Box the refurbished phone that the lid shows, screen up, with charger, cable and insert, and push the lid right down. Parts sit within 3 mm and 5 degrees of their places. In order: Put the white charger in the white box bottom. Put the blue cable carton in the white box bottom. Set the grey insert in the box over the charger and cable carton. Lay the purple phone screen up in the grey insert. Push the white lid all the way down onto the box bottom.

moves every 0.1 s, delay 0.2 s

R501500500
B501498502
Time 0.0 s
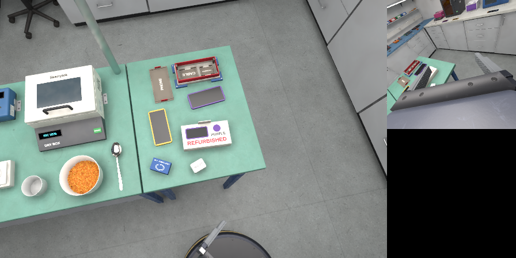C571 R529664236565533569572505430110e561608166

B503493507
B506487514
B509480522
B512473529
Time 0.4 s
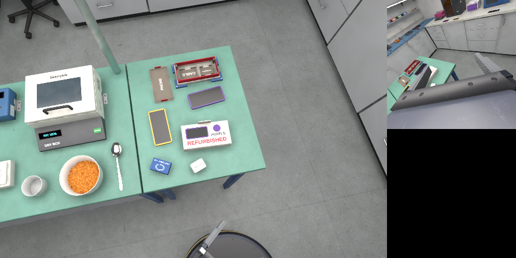C571 R530664236564533569572505431110e562608167

B515467536
B517461542
B520457548
B523452554
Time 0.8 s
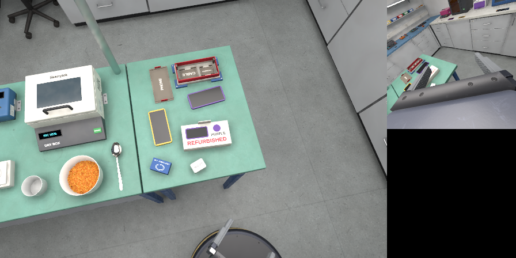C571 R536664239557533575579505439110e573608172

B525448558
B527444562
B529441565
B530439568
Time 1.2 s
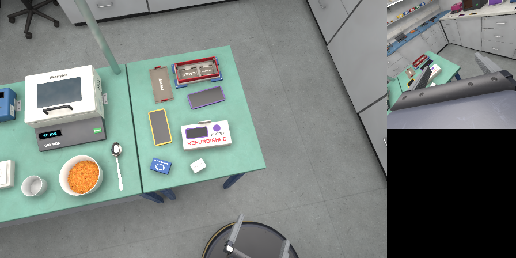C571 R544664244544533584588505452110e591608184

B531437571
B532436572
B533434573
B532435571
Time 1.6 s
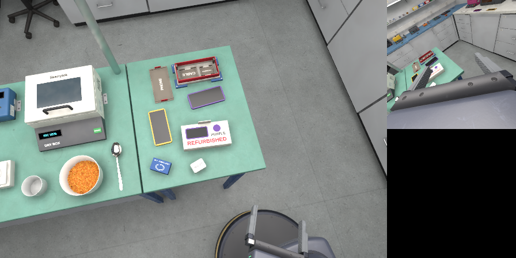C571 R553664252525533591596505472110e611608203

B531437571
B531438570
B530440567
B528442564
